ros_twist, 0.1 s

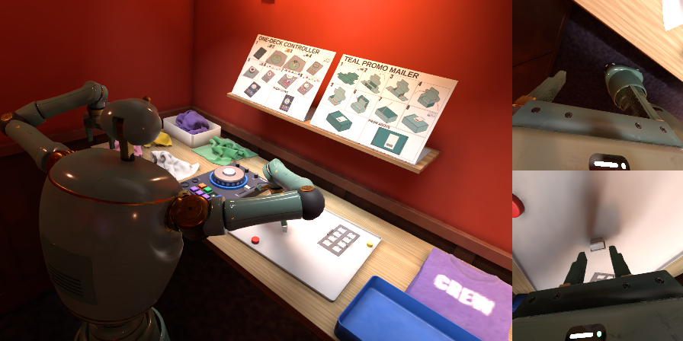R 489 -393 60, 8 -30 -95, 97 23 1, 42. L 366 399 199, 0 1 -100, 0 -100 -1, 110. Base. Camera -504 -637 826, 81 32 -49, 42 -90 11

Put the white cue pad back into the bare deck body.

right_twist: {linear: {x: 0.000, y: 0.010, z: -0.026}, angular: {x: -0.66, y: -0.18, z: 0.00}}
right_gripper: {position: 0.042}
left_twist: {linear: {x: 0.000, y: 0.000, z: 0.000}, angular: {x: 0.00, y: 0.00, z: 0.00}}
left_gripper: {position: 0.110}
cmd_vel: {linear: {x: 0.000, y: 0.000}, angular: {z: 0.00}}
